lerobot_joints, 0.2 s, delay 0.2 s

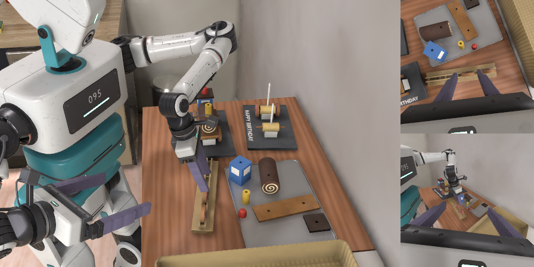R joints 28 50 15 112 -61 92 -35, 400 -222 319, 21 91 -35, 98 -21 4, 128. L joints 104 27 -102 120 -97 86 117, 413 100 100, 27 12 -96, 41 -91 0, 61. Torso joints 373. Base. Camera 846 -671 929, -40 69 -60, 87 49 -2
{"right_j1.pos": 28.2, "right_j2.pos": 49.8, "right_j3.pos": 15.4, "right_j4.pos": 112.3, "right_j5.pos": -60.9, "right_j6.pos": 92.0, "right_j7.pos": -35.0, "right_grip.pos": 100, "left_j1.pos": 103.9, "left_j2.pos": 27.0, "left_j3.pos": -102.3, "left_j4.pos": 119.7, "left_j5.pos": -97.4, "left_j6.pos": 86.3, "left_j7.pos": 116.7, "left_grip.pos": 47, "t1.pos": 373.3, "forward.pos": 0.0, "left.pos": 0.0, "turn_left.pos": 0.0}

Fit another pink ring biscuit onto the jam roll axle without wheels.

{"right_j1.pos": 28.2, "right_j2.pos": 49.8, "right_j3.pos": 15.4, "right_j4.pos": 112.3, "right_j5.pos": -60.9, "right_j6.pos": 92.0, "right_j7.pos": -35.0, "right_grip.pos": 100, "left_j1.pos": 102.2, "left_j2.pos": 26.7, "left_j3.pos": -103.6, "left_j4.pos": 119.7, "left_j5.pos": -99.7, "left_j6.pos": 85.3, "left_j7.pos": 117.4, "left_grip.pos": 47, "t1.pos": 373.3, "forward.pos": 0.0, "left.pos": 0.0, "turn_left.pos": 0.0}
